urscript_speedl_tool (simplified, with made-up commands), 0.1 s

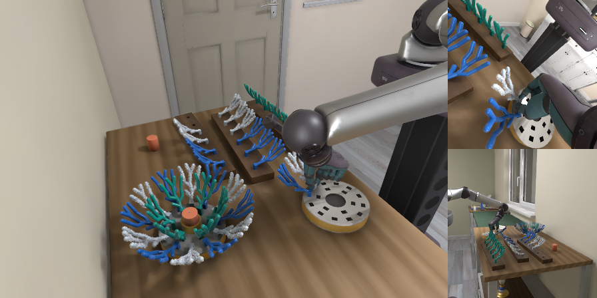R 190 466 514, -5 100 5, 76 0 65, 0, tips 15 37 124, 16 59 125, 7 45 62, -10 42 56, -22 41 51. Base. Camera 508, -3 57 82, 100 6 0

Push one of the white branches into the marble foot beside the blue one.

speedl(in_tool([0.000, 0.000, 0.000, 0.00, 0.00, 0.00]), a=5)
rq_move(247)
set_thumb([0.000, 0.000, 0.000])
set_index([0.000, 0.000, 0.000])
set_middle([0.000, 0.000, 0.000])
set_ring([0.000, 0.000, 0.000])
set_little([0.000, 0.000, 0.000])
set_base([0.000, 0.000, 0.00])
